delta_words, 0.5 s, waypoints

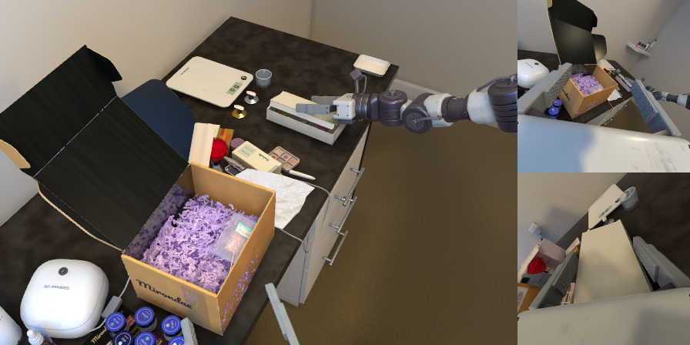R 135 829 973, -88 27 39, 47 41 78, 96. L -34 564 257, -30 7 95, 93 -21 31, 104. Camera 890, 0 75 66, 100 0 0

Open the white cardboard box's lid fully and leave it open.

R left 1 down 1 near 1 tipnear 2 tipleft 2 open 8 L away 1
